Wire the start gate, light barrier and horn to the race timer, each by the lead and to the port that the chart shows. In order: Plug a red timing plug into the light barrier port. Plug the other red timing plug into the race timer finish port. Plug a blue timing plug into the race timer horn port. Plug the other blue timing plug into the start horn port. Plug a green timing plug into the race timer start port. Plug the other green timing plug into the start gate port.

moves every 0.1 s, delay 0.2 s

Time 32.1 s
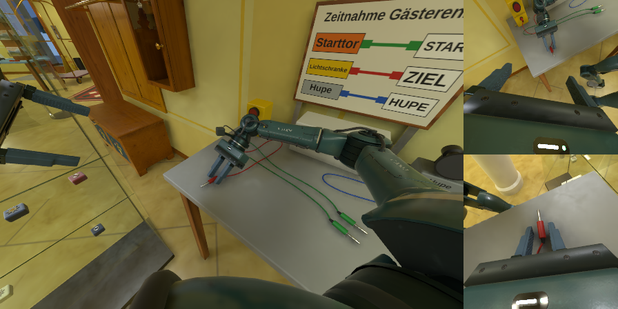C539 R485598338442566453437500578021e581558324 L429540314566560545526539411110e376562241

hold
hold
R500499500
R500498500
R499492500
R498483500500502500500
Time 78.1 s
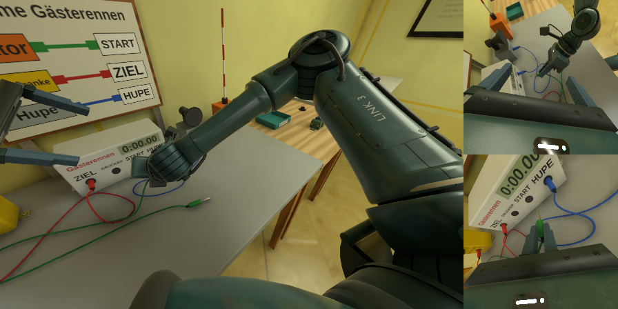C539 R437583333435562544575544549013e538515325 L429540314566560545526539411110e376561241

R484513513497488504500e501512504
R489511511498493503500e498511503
R493507506499496501500e499507502
R497503503e498501500
hold
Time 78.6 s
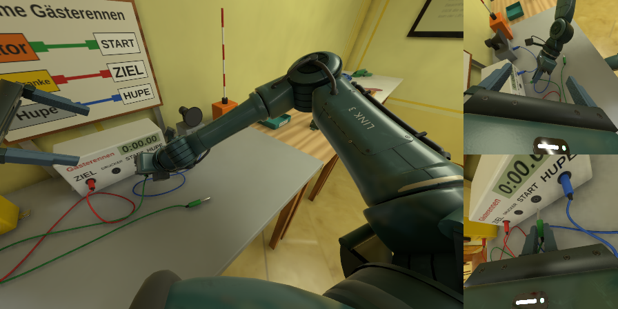C539 R431588338426560531564550558013e539521327 L429540314565560545526539411110e376561241

hold
hold
R498500501500500501500
R497499503501501502500
R494499507502502502500
R492498510502502502500
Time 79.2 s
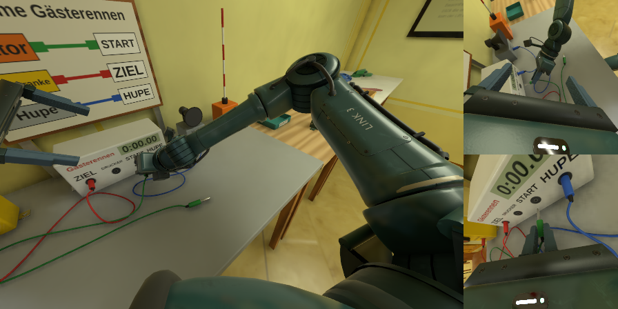C539 R431588339425559531564550558013e538522328 L429540314566560545526539411110e376561241

R491499510502501502500
R493499509501501501500
R495500506
R496500504
hold
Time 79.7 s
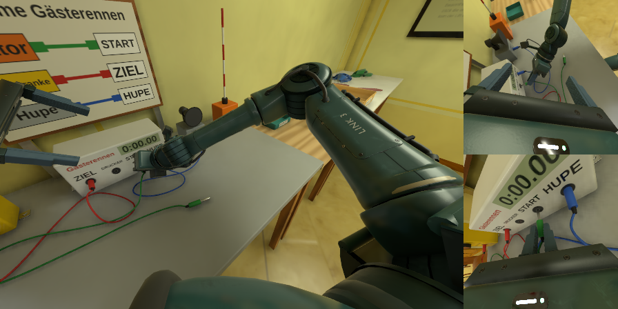C539 R427588343425557534564550558013e536524328 L429540314565560545526539411110e376561241

hold
hold
R495500505e494497498
R491500510e488495496
R488500513e487497496
R488500513
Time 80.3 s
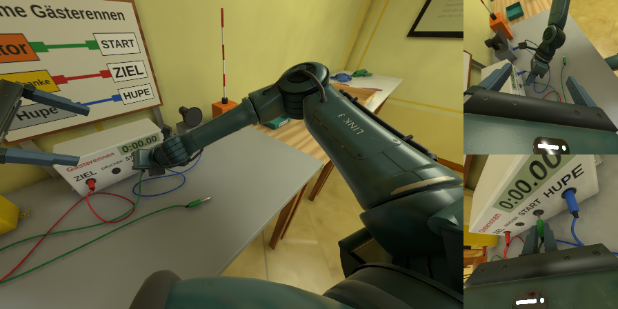C539 R426588345425557534564550558013e533523327 L429540314565560545526539411110e376562241

R486500515
R486499516
R490499511
hold
hold
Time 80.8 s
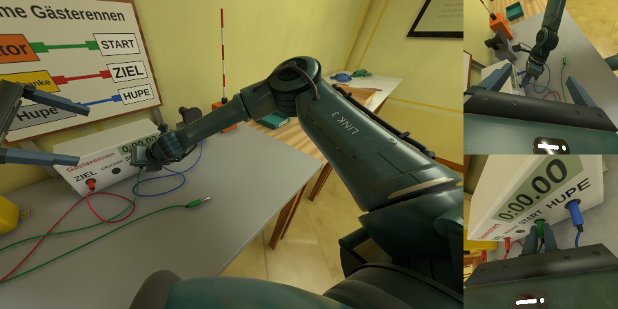C539 R422588348425558533564550558013e530522326 L429539314565560545526539411110e376562241

R496499504
R499500501
R500500499
R501500498
hold
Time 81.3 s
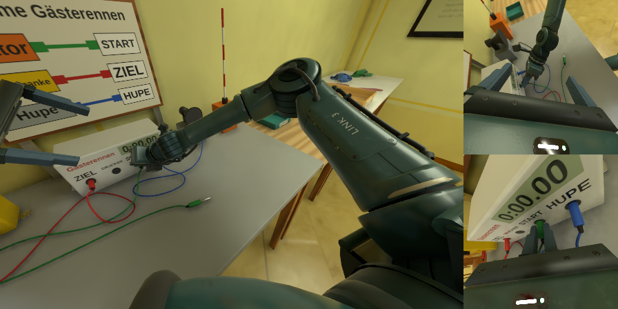C539 R423588348425557534564550558013e531523326 L429540314566560545526539411110e376561241

hold
R500500499500500500522
hold
hold
hold
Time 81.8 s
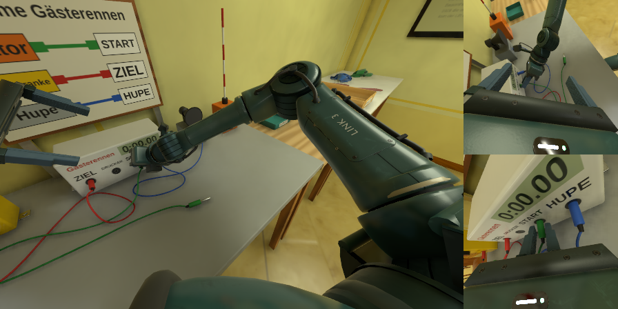C539 R423588348425557534564550558027e532524327 L429540314566560545526539411110e376561241

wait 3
R500499500
R502498499
R506493494
R511488489e511489500
R516485483501502499500e514485499
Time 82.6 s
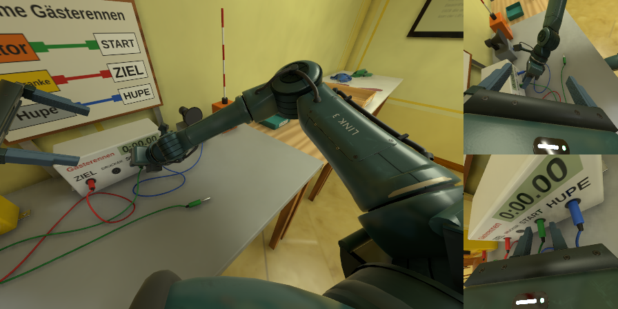C539 R424587347425557534564550558035e533523327 L429540314566560545526539411110e376561241

R520484480501505498500e514484498
R521488481502509497500e508485497
R521492483503513495500e499486495
R521497485504516494500e491487493
R521499486504518493500e484487491
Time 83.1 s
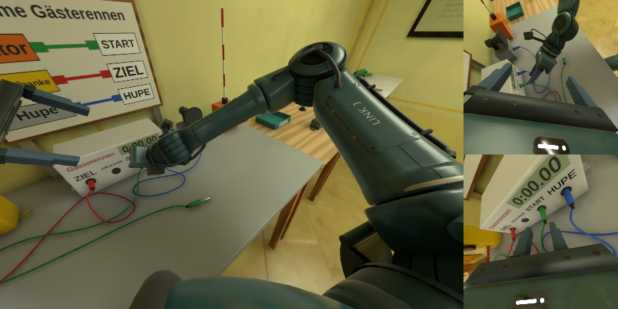C539 R434580338432558545573546551035e538516326 L429540314566560545526539411110e376562241

R521500486503518493500e480486489
R521500486503518493500
R521500486503518492500
R521500486502518492500
R520502486501519492500
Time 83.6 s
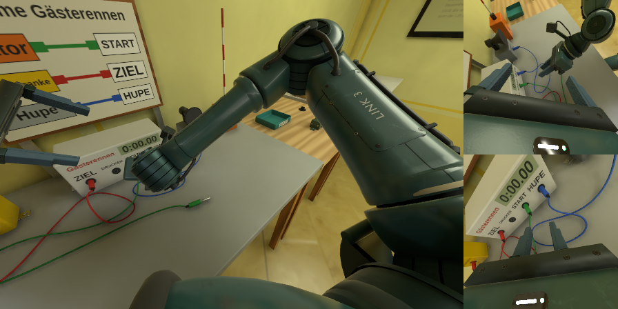C539 R445580330457562566590533527035e528509320 L429540314566560545526539411110e376561241

R521504486501519492500
R520507485500518492500e476499488
R520509486500518492500
R520510486500518492500
R521511485499518493500
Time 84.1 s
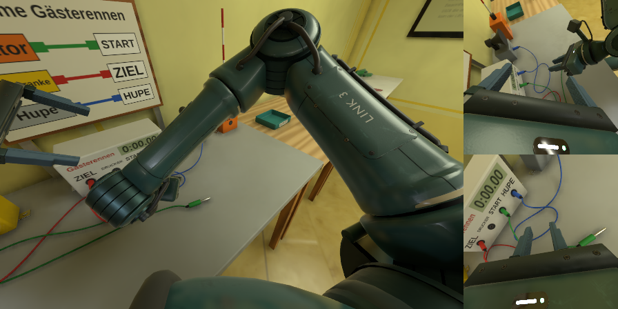C539 R455582322490565575598520496035e516508314 L429540314566560545526539411110e376562241

R521511485498518493500
R520511486498518493500
R519511486498518493500
R519510486498517493500
R516509489497513494500
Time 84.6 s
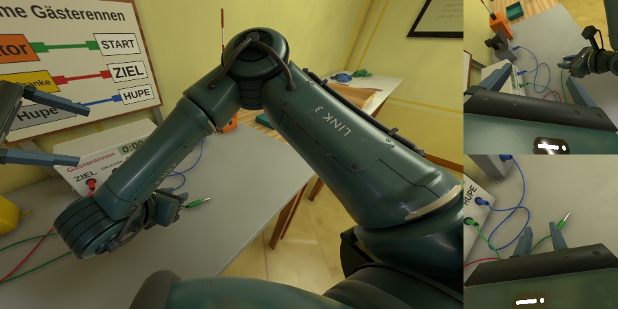C539 R467589313526567570592506461035e508514312 L429540314566560545526539411110e376562241

R511506492498510496500
R506504496499506498500
R503502498
hold
hold
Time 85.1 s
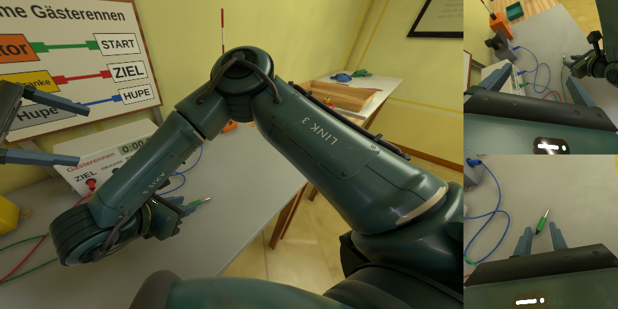C539 R471591310538567564586500449035e505518311 L429540314566560545526539411110e376562241

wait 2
R501501502
R502505506500501500500
R504508510
R505510511
R505511509
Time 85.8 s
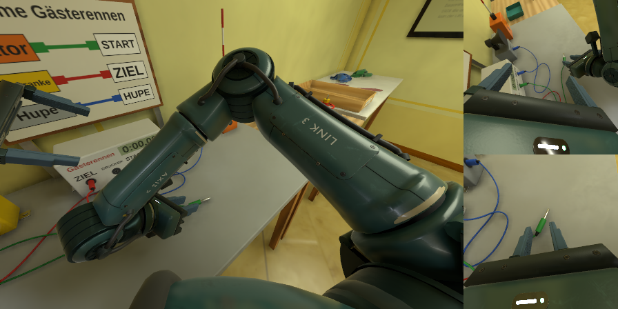C539 R472593313538567564586500449035e506518312 L429540314566560545526539411110e376562241

R504511507
R503509506
R502506504
R501503502
hold
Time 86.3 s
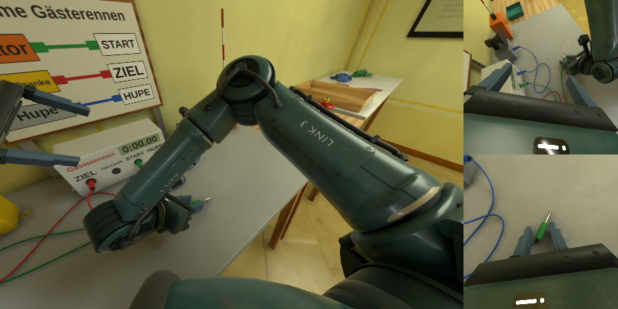C539 R474598316538567564586500449035e508521314 L429540314566560545526539411110e376562241

hold
R500501500500500500465
hold
hold
hold
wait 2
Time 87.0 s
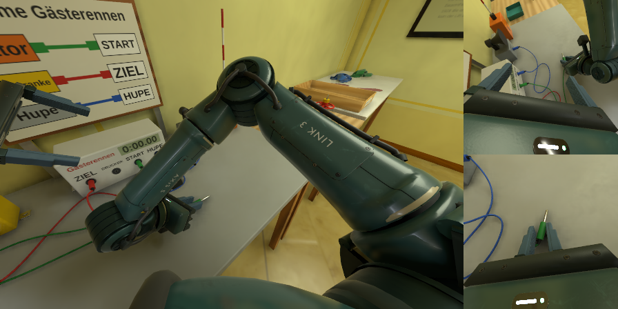C539 R474598316539567564586500449014e507521314 L429540314566560545526539411110e376562241

hold
R500500501
R500498501
R501493503499499500500
R503486506499497500500
R507482515499494499500
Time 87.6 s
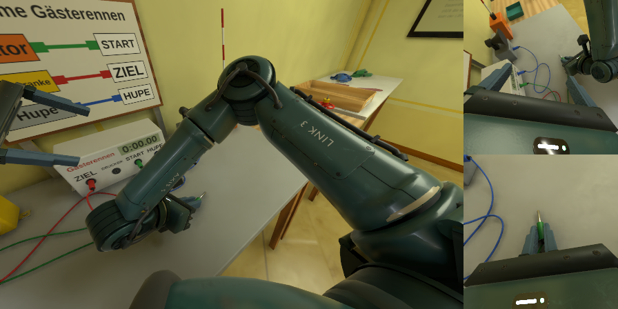C539 R475597317538567564586500449013e508520314 L429540314566560545526539411110e376562241

R512480526499490498500
R517482538498486497500
R521484546498483496500
R522486549498482495500
R522487549498482495500e552484507
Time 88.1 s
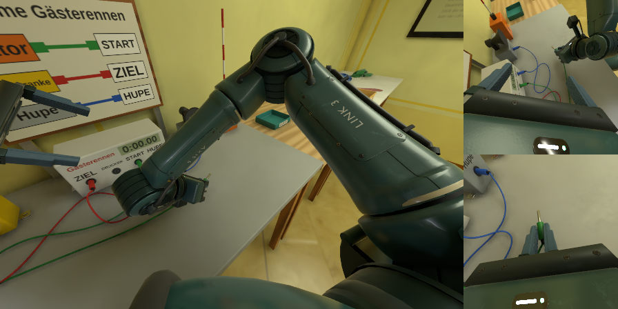C539 R482588332527568569595495468013e526511320 L429540314566560545526539411110e376562241

R522487550498481495500e553485503
R522487550499481495500
R522490549499481495500e556504504
R522494549500480495500e560520507
R522498550500480495500e558529506
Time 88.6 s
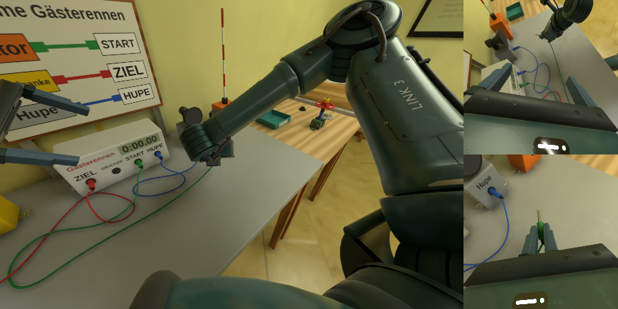C539 R494581359509568573599485501013e554506323 L429539314566560545526539411110e376561241

R522500551501481495500e551530502
R522502551501481495500e543525497
R522503551502480495500e538524495
R522503550502480496500
R520504549502481496500
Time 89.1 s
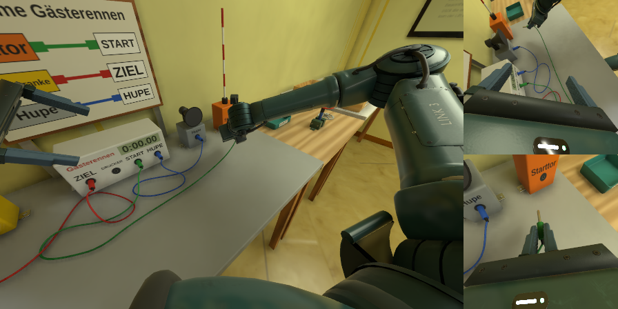C539 R508581388488567573589474538013e579520323 L429539314566560545526539411110e376562241

R513507546502482496500e509516500
R506511540502484496500e499518505
R497513531502487497500e491513507
R490512522502490498500e485507508
R490509512501494499500
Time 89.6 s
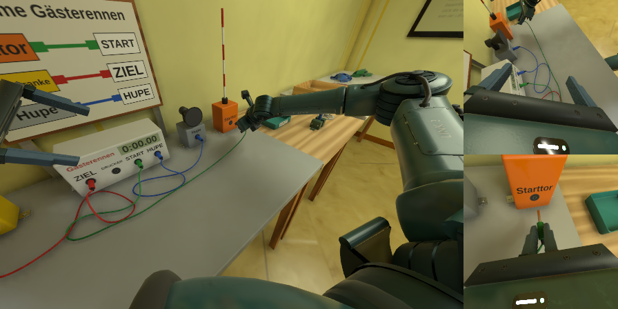C539 R512586409473566570573467560013e583528323 L429540314565560545526539411110e376562241

R494506505501497500500
R497503501
R498500501500499500500
hold
hold
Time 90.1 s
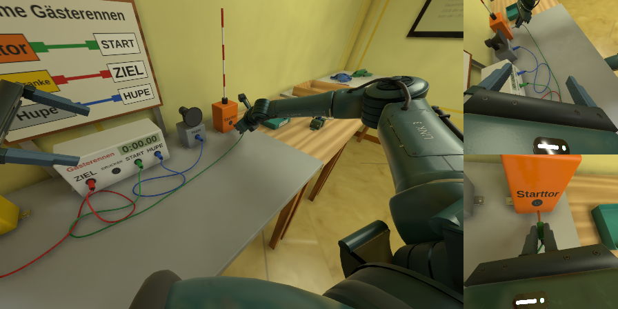C539 R510589411470566569570466563013e580529325 L429540314566560545526539411110e376562241

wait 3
R499500501501499501500
R498500503502498502500
R497500505502498502500
R494499507502498502500
R493499508
